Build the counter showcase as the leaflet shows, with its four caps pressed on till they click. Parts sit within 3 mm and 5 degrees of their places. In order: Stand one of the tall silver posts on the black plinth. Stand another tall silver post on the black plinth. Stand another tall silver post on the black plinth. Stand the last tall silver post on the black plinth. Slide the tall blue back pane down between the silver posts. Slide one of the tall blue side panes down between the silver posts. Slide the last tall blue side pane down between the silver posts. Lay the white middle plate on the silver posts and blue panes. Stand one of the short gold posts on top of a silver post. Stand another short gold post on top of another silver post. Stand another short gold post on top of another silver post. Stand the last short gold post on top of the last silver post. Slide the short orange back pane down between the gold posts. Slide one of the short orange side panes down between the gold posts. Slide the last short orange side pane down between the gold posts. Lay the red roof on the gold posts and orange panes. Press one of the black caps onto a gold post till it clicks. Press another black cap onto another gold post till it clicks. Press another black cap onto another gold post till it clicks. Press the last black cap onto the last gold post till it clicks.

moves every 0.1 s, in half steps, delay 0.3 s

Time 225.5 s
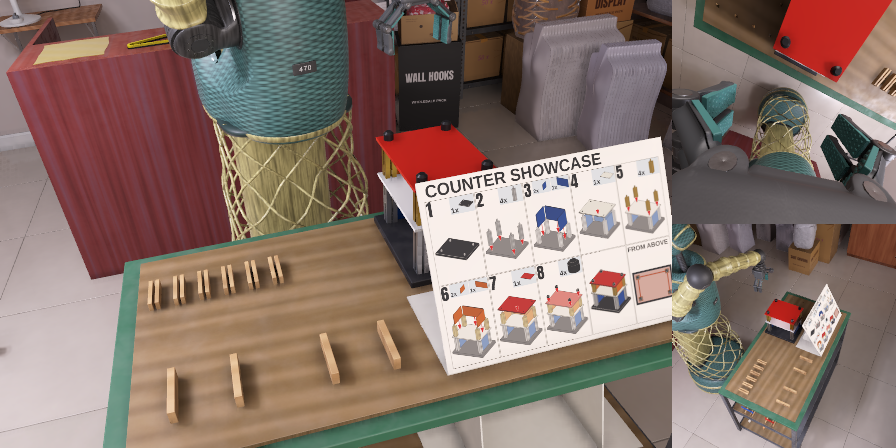C534 R530586527501600499408500460112e421484509

hold
hold
hold
hold
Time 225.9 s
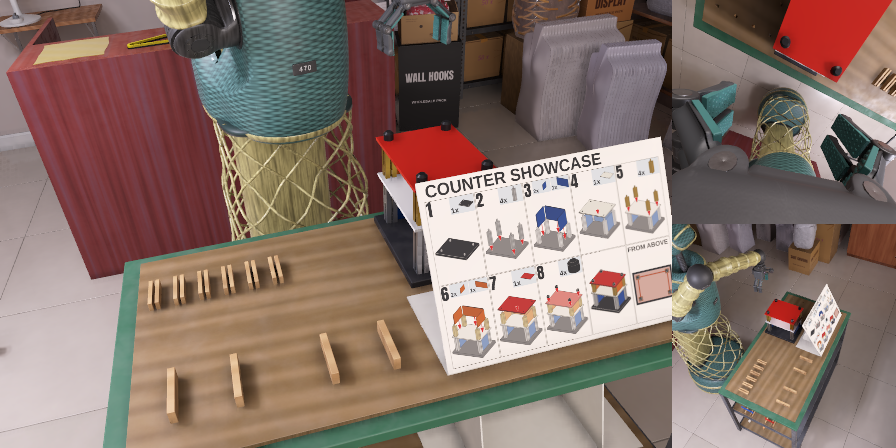C534 R530586527501600499408500460112e421484509

hold
hold
hold
hold
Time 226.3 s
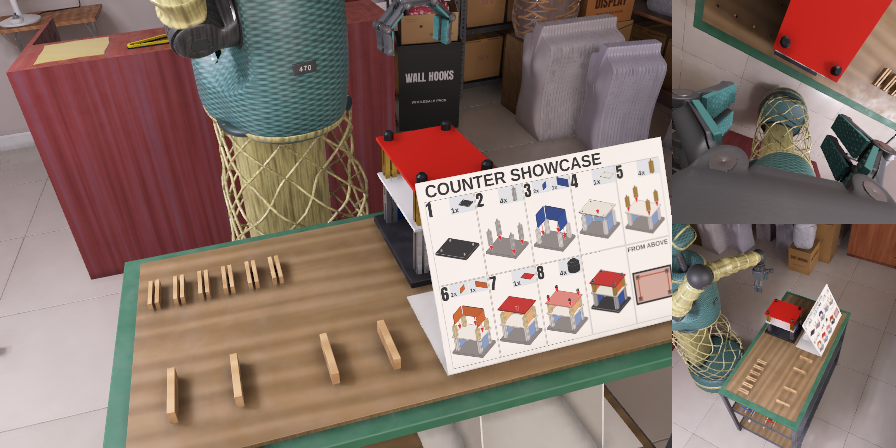C534 R530586527501600499408500460112e421484509

done
